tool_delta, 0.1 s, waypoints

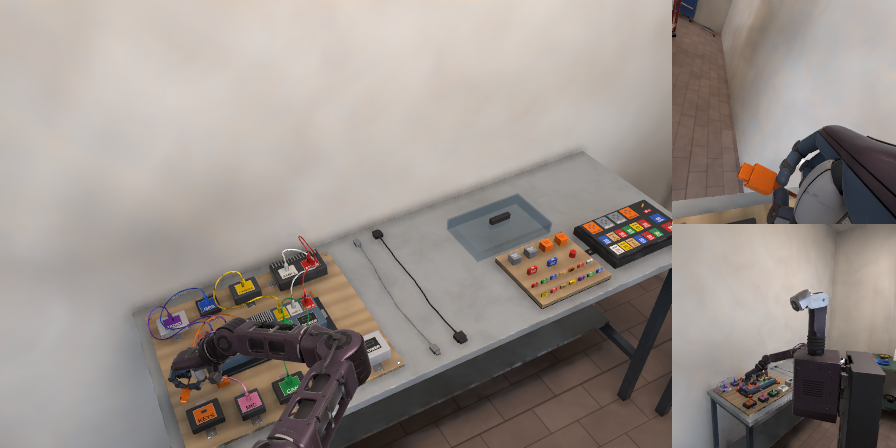R -390 1140 791, -18 97 -13, -96 -15 25, 0, tips 14 30 91, 18 43 92, 6 38 53, -8 36 47, -18 35 43. Base. Camera 1311, -4 65 75, 100 6 0

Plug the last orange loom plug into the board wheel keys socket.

R494501499495473488501t502508496i500493496r499499500l501499501 B501499500
